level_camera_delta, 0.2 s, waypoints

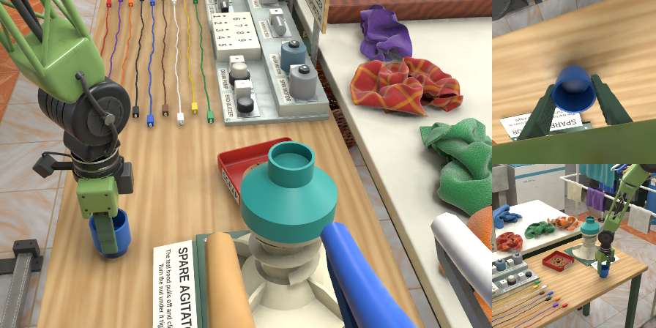R -204 632 596, 0 100 0, -12 0 99, 57. Camera 665, 1 64 77, 100 -1 0

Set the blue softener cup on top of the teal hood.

R507468498500500499497
